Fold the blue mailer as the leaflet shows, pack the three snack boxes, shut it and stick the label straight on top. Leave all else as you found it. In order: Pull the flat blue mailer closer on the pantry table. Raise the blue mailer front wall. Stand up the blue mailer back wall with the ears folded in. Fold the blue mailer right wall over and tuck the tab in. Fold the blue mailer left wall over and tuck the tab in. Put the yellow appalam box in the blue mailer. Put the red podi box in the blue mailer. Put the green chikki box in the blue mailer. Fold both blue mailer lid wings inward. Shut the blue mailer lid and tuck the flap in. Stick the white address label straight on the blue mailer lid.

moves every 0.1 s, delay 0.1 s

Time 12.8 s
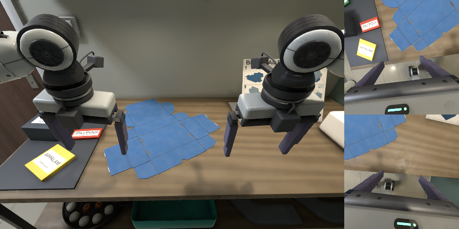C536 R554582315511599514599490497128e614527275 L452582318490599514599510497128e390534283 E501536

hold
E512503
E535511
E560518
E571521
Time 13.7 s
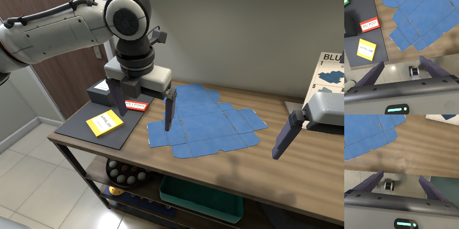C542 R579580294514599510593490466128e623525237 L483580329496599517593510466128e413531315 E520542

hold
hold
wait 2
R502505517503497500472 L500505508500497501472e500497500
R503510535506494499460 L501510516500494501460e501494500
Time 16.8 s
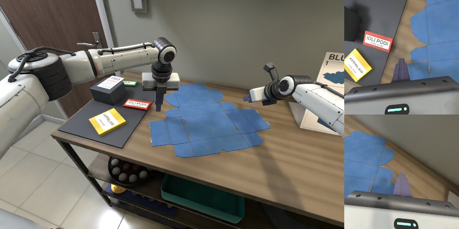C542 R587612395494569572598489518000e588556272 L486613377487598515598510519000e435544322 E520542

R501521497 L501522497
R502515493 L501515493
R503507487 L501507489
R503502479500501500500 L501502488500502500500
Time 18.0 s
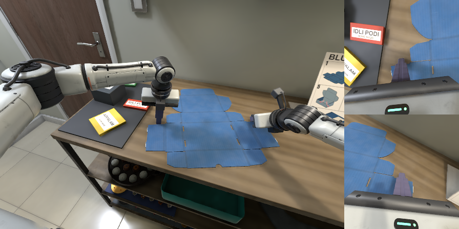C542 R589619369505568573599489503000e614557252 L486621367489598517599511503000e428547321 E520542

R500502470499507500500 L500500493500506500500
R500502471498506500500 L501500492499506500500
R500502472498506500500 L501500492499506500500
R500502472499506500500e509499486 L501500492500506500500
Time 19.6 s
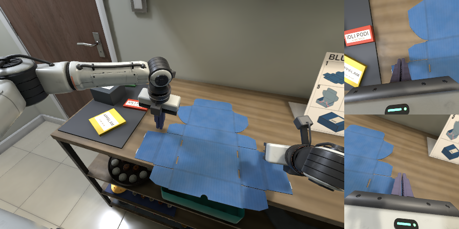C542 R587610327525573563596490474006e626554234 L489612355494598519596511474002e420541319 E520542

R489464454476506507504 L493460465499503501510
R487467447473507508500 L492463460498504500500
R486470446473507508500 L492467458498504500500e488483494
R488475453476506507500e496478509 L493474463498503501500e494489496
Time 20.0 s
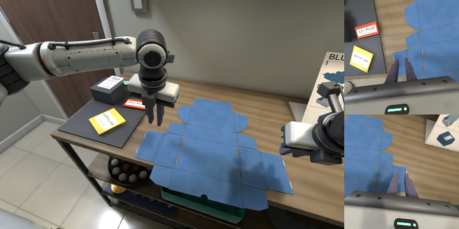C542 R583595310521591537595490469020e626544236 L486596342495598519595511470020e416536317 E520542

R491481464481504506500e497478506 L494481471498503501500e495489496
R495490480489502503500e498485502 L497490484e497492498
R498497493496501501500 L499497495
hold
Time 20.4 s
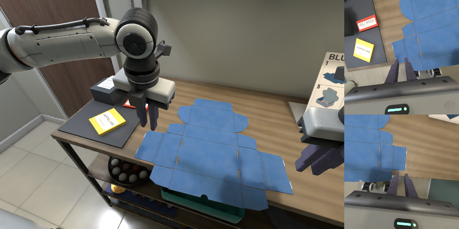C542 R579587294515598511594489466020e624536238 L484587329495598518593511466020e413531316 E520542

hold
L500500500
hold
B500500502
B500500508
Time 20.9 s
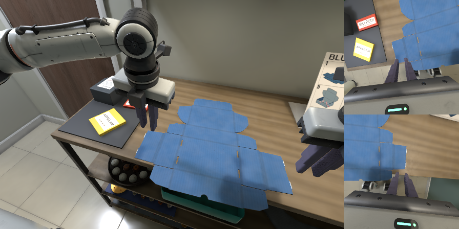C542 R579587294515598510594489466020e624536239 L484587329495598517593511466020e413531316 E520542

B500500517
B500500526
R499500501 L499500500 B500500534
B500500542
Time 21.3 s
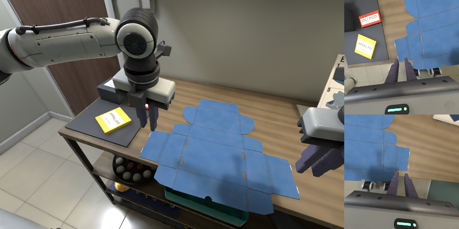C542 R579587294515598510594489466020e624536239 L484587329495598517593511466020e413531316 E520542

B500500549
B500500556
L499500500 B500500562
B500500567
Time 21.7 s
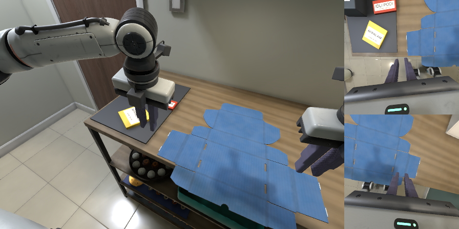C542 R579587294515598509594489466020e623536242 L483587329495598517593511466020e410531313 E520542

B500500571
B500500575
R499500501 B500500578
L500500500500499500500 B500500580
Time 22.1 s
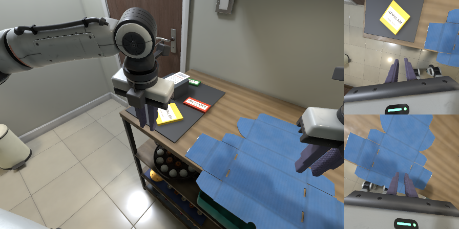C542 R579587294515598509594489466020e623536243 L483587329495598517593511466020e409531313 E520542

B500500580
B500500580
B500500578
B500500576
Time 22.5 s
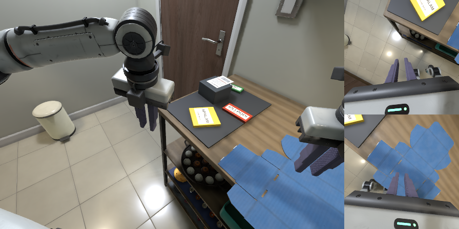C542 R579587294515598509594489466020e624536239 L483587329495598517594511467020e412531315 E520542

B500500573
B500500569
B500500564
R501499499 B500500558
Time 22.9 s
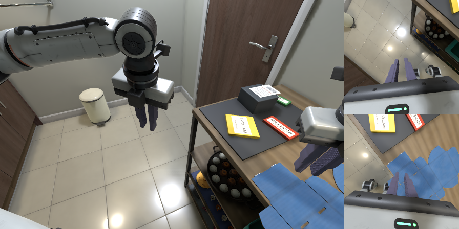C542 R579587294515598509593489466020e624536239 L483587329495598517594511467020e412531315 E520542

B500500551
B500500544
B500500537
L501500500 B500500529
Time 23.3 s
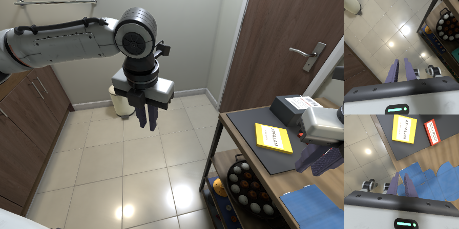C542 R579587294515598509593489466020e624536239 L483587329495598517594511467020e412531315 E520542

B500500520
B500500511
R501501499 L501500500500501500500 B502500503
B512500500
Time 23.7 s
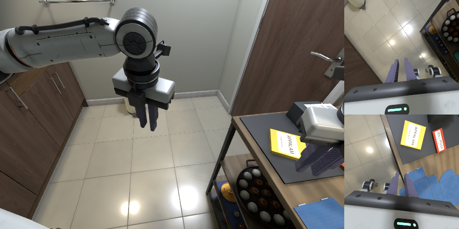C542 R579587294515598509593489466020e624536239 L483587329495598517594511467020e413531315 E520542

B528500500
B542500500
B551500500
B555500500
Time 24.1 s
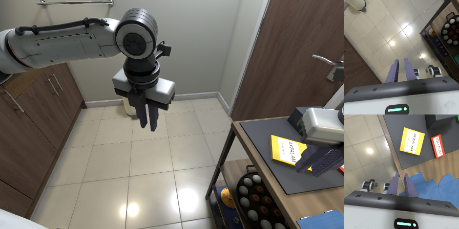C542 R579587294515598510594489466020e625536241 L484587329495598517593511466020e414531318 E520542

B553500500
B545500500
B533500500
B517500500
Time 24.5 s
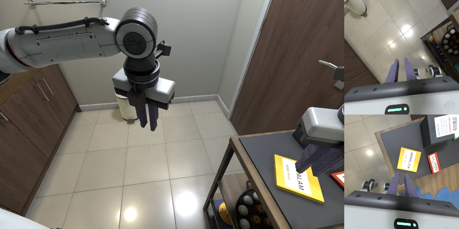C542 R579588294514599509594489466020e625536239 L484588329495598517593511466020e413531316 E520542

B504500499
R499498498 B498500495
B498500488
B500500480
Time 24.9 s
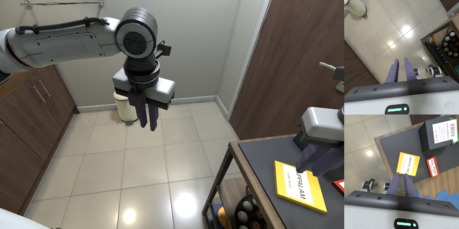C542 R579587294515598509594489466020e624536239 L484587329495598517593511466020e413531316 E520542

B501500474
B501500468
R501500499 B500500463
L501500500 B500500457
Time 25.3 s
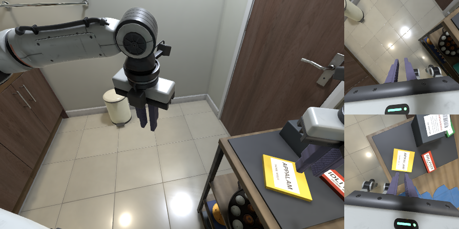C542 R579587294515598510594489466020e625536236 L484587329495598517593511466020e414531317 E520542

B500500451
B500500446
B500500441
B500500436
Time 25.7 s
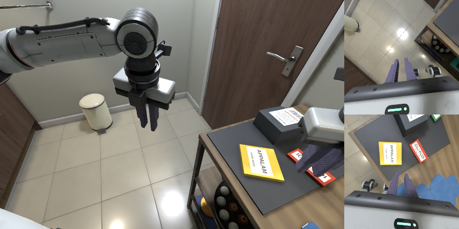C542 R579587294515598510594489466020e625536235 L484587329495598517593511466020e415531317 E520542

B500500432
B500500429
R500500499500501500500 B500500426
L501500500 B500500424
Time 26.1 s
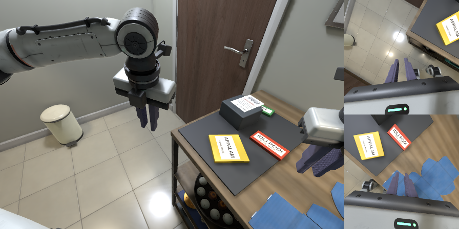C542 R579587294515598510593490466020e625536234 L484587329495598517593511466020e416531318 E520542

B500500421
B500500419
B500500418
B500500418
